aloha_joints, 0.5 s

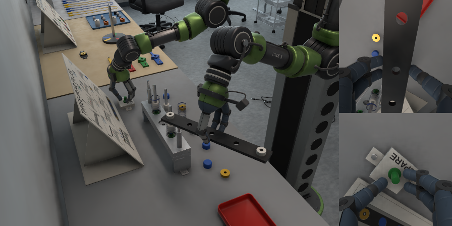R joints 3 14 68 -27 -58 -128, 582 -282 836, -6 6 -100, -70 71 8, 23, tips 0 -21 145, 12 20 146, -12 20 146. L joints 2 -3 120 -17 -81 -156, 485 266 1022, 0 0 -100, 88 48 0, 35, tips 0 27 145, 12 -25 146, -12 -25 146. Torso joints 759. Base. Camera 812 802 1549, -30 -75 -59, -92 40 -5
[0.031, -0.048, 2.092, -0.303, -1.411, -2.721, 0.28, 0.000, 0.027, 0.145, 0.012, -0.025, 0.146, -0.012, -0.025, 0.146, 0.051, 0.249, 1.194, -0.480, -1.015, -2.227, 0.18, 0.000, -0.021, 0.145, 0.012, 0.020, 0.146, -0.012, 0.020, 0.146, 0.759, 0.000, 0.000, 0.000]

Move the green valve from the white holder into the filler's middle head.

[0.031, -0.047, 2.093, -0.303, -1.412, -2.722, 0.16, 0.000, 0.015, 0.141, 0.012, -0.014, 0.142, -0.012, -0.015, 0.144, 0.050, 0.249, 1.192, -0.481, -1.012, -2.225, 0.08, 0.000, -0.014, 0.145, 0.012, 0.013, 0.146, -0.012, 0.013, 0.146, 0.759, 0.000, 0.000, 0.001]
